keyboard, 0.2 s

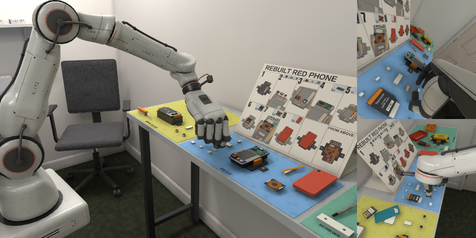R 105 416 828, 0 100 -3, 57 -2 -82, 10, tips 25 44 154, 25 89 156, 9 62 106, -14 57 94, -30 55 84. Camera 433, -1 35 93, 100 2 0

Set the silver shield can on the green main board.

> d6 f10 w3
